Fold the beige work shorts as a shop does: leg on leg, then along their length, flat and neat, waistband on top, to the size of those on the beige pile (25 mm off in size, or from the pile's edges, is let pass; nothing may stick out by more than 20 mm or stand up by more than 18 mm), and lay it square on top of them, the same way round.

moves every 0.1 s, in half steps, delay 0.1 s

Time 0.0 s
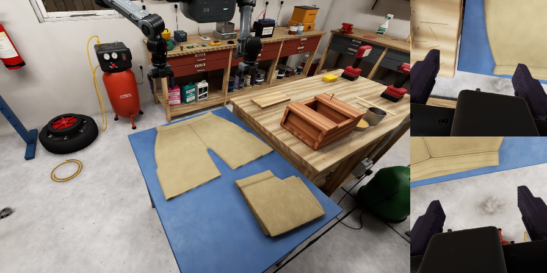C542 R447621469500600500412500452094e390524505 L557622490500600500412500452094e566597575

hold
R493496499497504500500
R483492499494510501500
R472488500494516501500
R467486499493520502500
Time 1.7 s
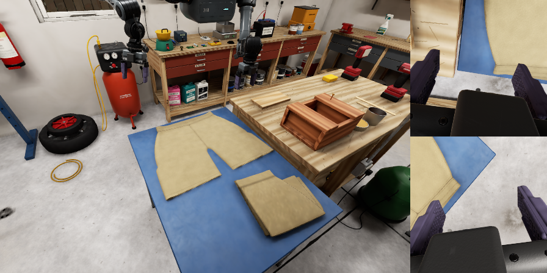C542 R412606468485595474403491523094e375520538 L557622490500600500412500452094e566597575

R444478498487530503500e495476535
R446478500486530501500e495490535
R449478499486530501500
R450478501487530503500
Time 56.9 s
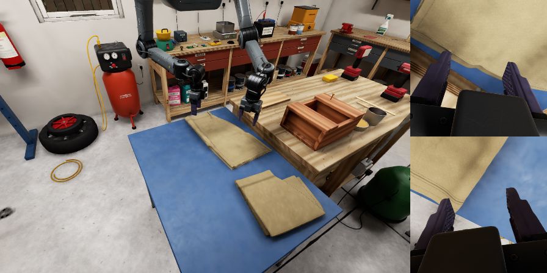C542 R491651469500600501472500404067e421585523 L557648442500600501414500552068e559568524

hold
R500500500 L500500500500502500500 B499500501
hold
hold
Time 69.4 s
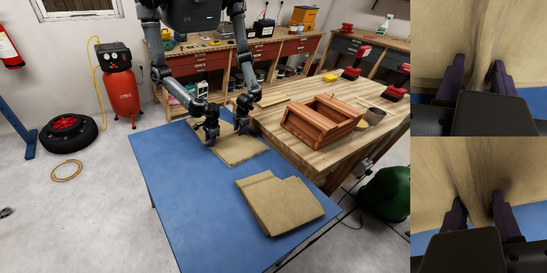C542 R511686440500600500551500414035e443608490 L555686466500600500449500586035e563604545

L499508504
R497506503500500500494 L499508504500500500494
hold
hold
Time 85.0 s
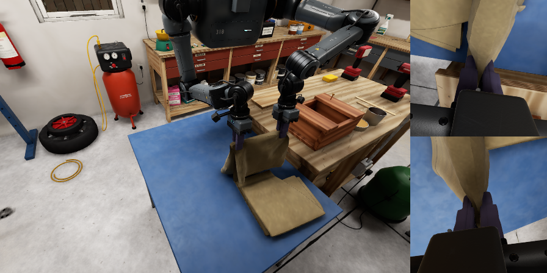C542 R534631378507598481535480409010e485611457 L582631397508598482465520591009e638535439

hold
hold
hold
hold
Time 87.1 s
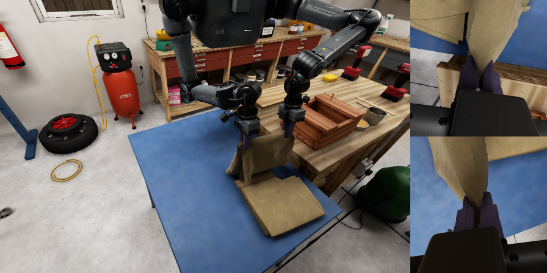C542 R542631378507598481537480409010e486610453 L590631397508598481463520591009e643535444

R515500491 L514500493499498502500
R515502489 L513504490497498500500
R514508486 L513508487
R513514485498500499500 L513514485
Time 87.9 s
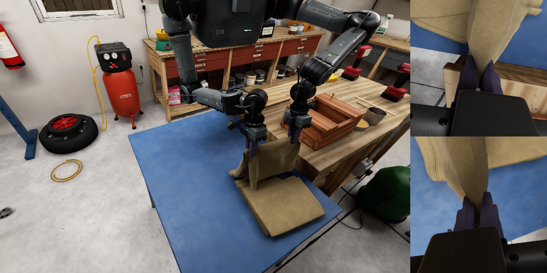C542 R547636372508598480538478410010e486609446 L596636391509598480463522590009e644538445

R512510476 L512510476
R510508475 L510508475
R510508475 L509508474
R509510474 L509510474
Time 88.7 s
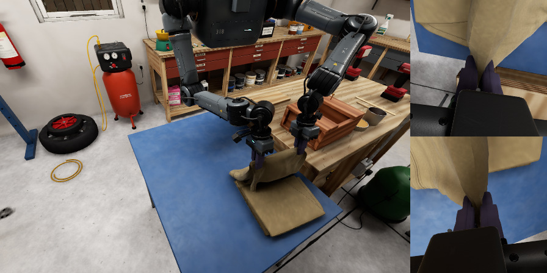C542 R552641361508598479538478410010e488606436 L600641381509598480463522590009e640540441

R509514476 L511514478500500500500
R511514478502500501500 L511514478
R511514478 L508514478500500500500
R509514479 L508514478
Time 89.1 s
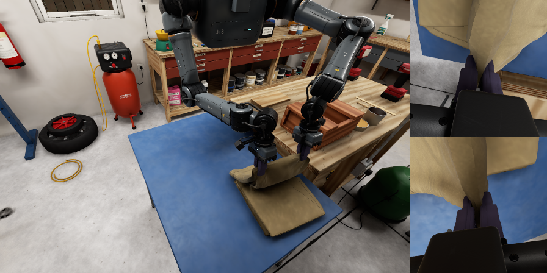C542 R554644356508598480538479410010e489604431 L602645376508598480462522590009e637541440

R506514479501502498500 L509514479502500501500
R506514479503502500500 L509514479
R509514479 L509514479
R508514481502500501500 L508514481503500500500
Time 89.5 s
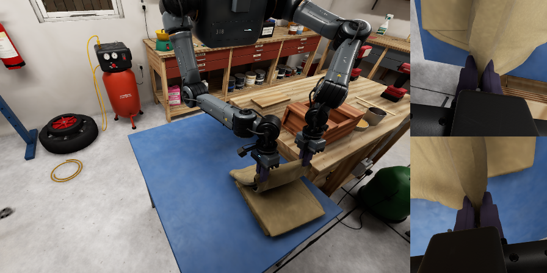C542 R556648351508598482537480409010e491601426 L604648371508598481462520590009e634544438

R507514482 L507514482
R508514481502500501500 L507514482
R507514482 L508514484502500501500
R507512485503500500500 L508512484
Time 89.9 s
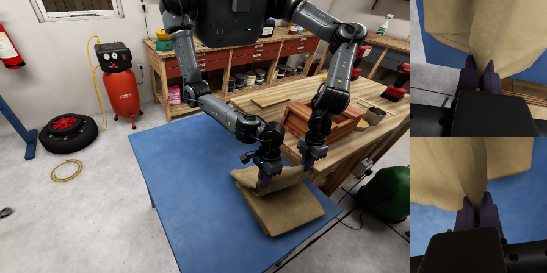C542 R557651348507598483538482409010e493598422 L605651368507598483462518591009e630546436

R507512485 L507512482502502501500
R507512485502500501500 L505512484503502500500
R506510487502500501500 L506510487503500500500
R506510487503500500500 L505510488
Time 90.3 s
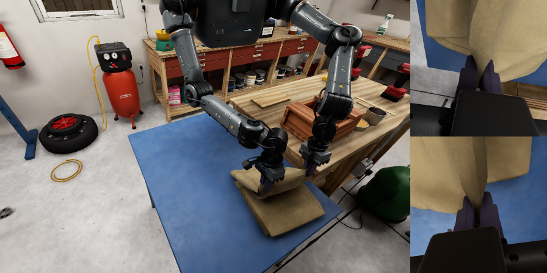C542 R559654345506599485538484409010e495596418 L607654364506599485462516591009e626548434

R505510488503500500500 L506510489502500501500
R505508488502500501500 L506510489502500501500
R503506490502500501500 L506508489503500500500
R502504494
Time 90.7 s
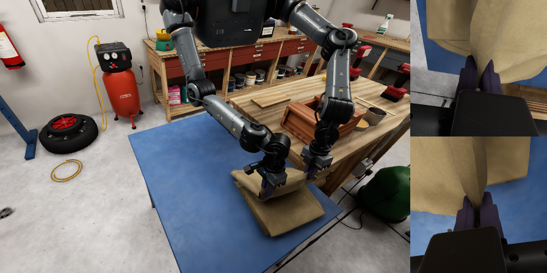C542 R560656342505599487538486409010e497593415 L608656362505599487462514591009e622550432

hold
hold
R500500500
hold
hold
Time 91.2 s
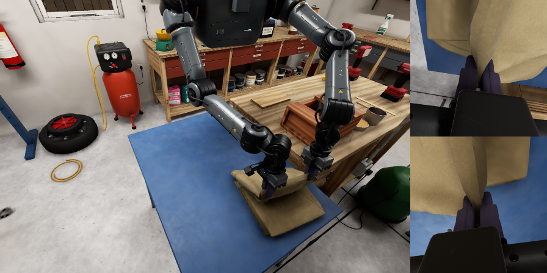C542 R560656342506599487538486409010e497592415 L608656362506599487462514591009e621550432

Re500506500 Le503498500
Re502512501 Le506500499
Re503518503 Le510504500
Re503522503 Le510506500
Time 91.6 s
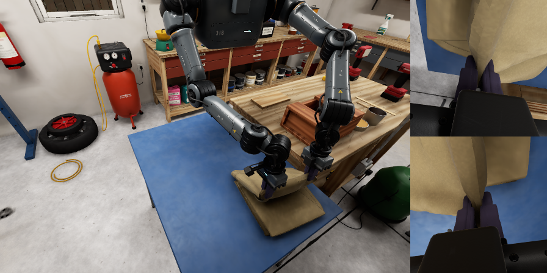C542 R560656342506599487538486409010e497595415 L608656362506599487462514591009e622550432

Re503526503 Le512508502
R501496498e505530504 Le513510500
Re507534504 Le514510501
Re507536504 L501496498e514512501
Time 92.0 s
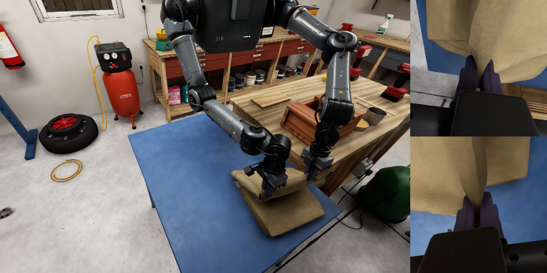C542 R560656342506599487538486409010e498601416 L608656362506599487462514591009e625552432

Re507538504 Le513514503
Re509538502 Le513516503
Re510538503 Le513516503
Re510538503 Le513516503
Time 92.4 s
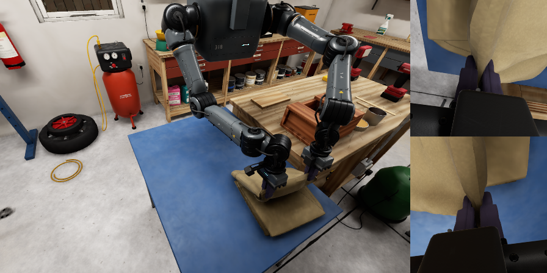C542 R560656342506599487538486409010e500610417 L608656362506599487462514591009e628556433

Re512536502 Le510516503
Re512536502 Le510516503
Re513534500 Le510516503
Re513534500 L500500500e507518504
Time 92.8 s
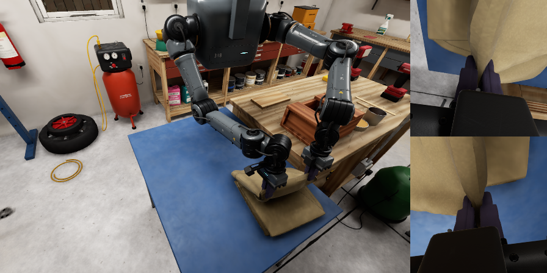C542 R560656342506599487538486409010e502618417 L608656362506599487462514591009e630560433

Re513534500 Le507518504
Re511534499 Le506516502
Re511530499 Le506516502
R500500500e510524498 Le505514504
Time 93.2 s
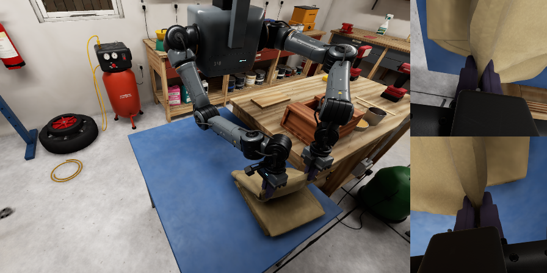C542 R560656342506599487538486409010e505625417 L608656362506599487462514591009e631564434

Re507520498 Le503512503
Re505516497 Le502510501
R500502497 L501502498
Re504508498 Le502504501
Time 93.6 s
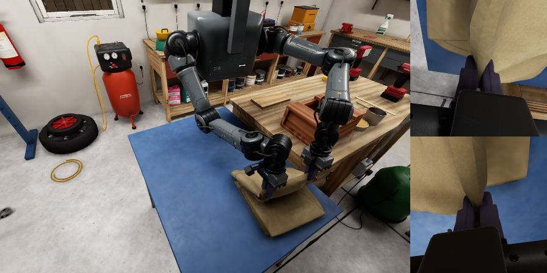C542 R560656342506599487538486409010e506628417 L608656362506599487462514591009e632566434

hold
hold
hold
hold
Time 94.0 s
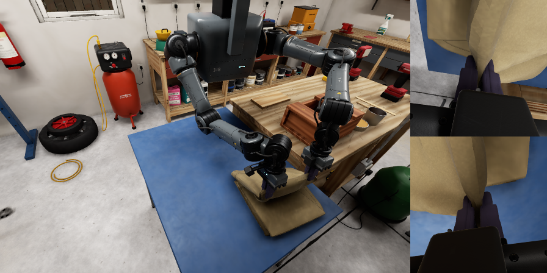C542 R560656342506599487538486409010e507629417 L608656362506599487462514591009e632566434

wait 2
R501504496 L501502496
R502506494 L504506493
R503508490 L503510490
R505510488502500501500 L505510488502500501500
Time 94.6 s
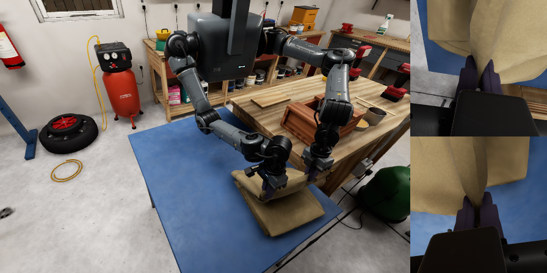C542 R560657341505599487538486409010e507629416 L608657361506599487462514591009e631567434

R505512488 L505510488
R506510487 L506510487
R504512485 L506512487
R504514485502500501500 L505514484
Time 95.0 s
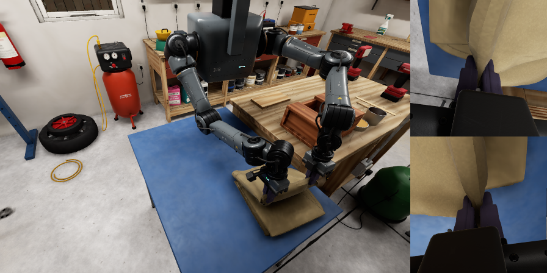C542 R561660338505599488538487408010e506627413 L609660358505599488462513592009e628569432

R507514485 L505516484502502501500
R508514484 L507516482
R508516484501500498500 L508514484
R505516484503500500500 L505514484500500500500
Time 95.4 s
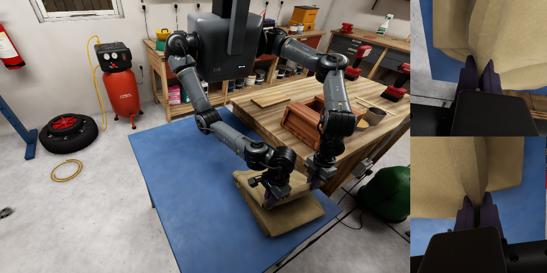C542 R563663335504599489538488408010e507623410 L610663355504599489462511592009e623571430

R505516484 L505516484503500500500
R507514482 L507518482
R505516484502502501500 L507516482
R505514484 L507516485502500501500
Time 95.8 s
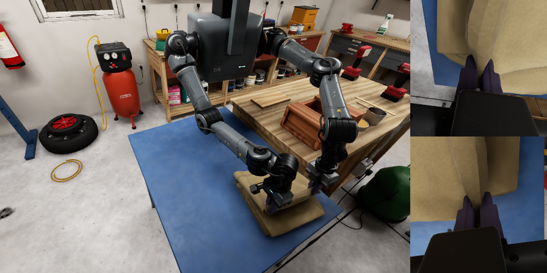C542 R564667332504599491538490408010e507619406 L612667351504599491462510592009e616575427

R507514485502500501500 L507516485
R507514485 L505516484
R507514485 L507516488501500498500
R506514487500500500500 L507514488
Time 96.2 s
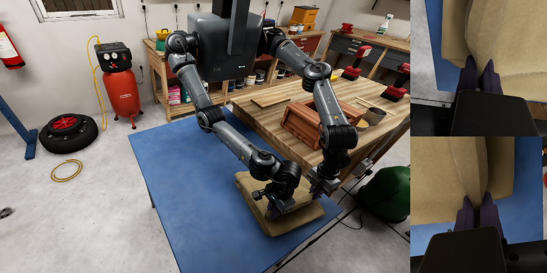C542 R565670329503600492538492408010e508615402 L613671348503600492462509592009e606579424

R505512488502500501500 L506512487500500500500
R505510488 L503510487
R503508490 L503506487500500500500
R504508493 L503506490
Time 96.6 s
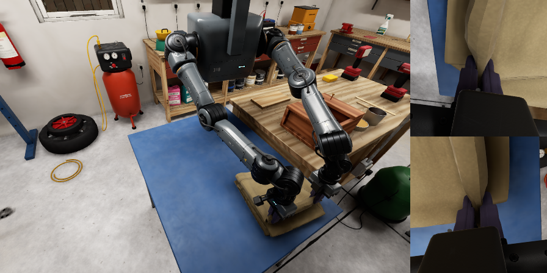C542 R566673326502600493538493408010e510609399 L614673346503600493462508592009e597584423

L502506494
hold
hold
R501500498
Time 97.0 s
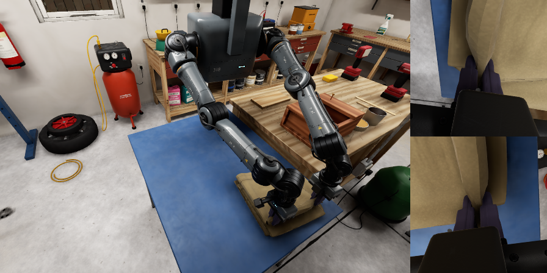C542 R566674326502600493538493408010e510609399 L614674345503600493462508592009e596585423

hold
hold
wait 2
R500500497501500498510 L501500498502500501510
R500500497501500498508 L501500498502500501509
